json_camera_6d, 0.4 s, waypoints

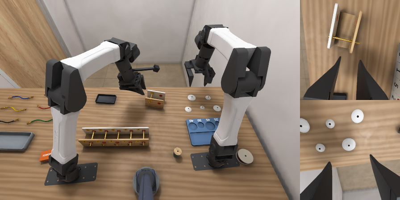R 244 -79 717, -5 61 79, -99 5 -9, 75. L -31 -47 697, 24 64 73, -17 77 -61, 35. Camera 639, 0 -62 -79
{"right": {"position": [0.244, -0.079, 0.717], "rotation": [0.093, 0.790, -0.605, -0.995, 0.046, -0.093], "gripper": 0.075}, "left": {"position": [-0.031, -0.047, 0.697], "rotation": [0.956, -0.021, -0.292, -0.171, 0.770, -0.615], "gripper": 0.035}}

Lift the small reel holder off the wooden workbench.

{"right": {"position": [0.244, -0.079, 0.717], "rotation": [0.093, 0.790, -0.605, -0.995, 0.046, -0.093], "gripper": 0.075}, "left": {"position": [-0.018, -0.005, 0.742], "rotation": [0.941, 0.002, -0.339, -0.213, 0.781, -0.588], "gripper": 0.030}}
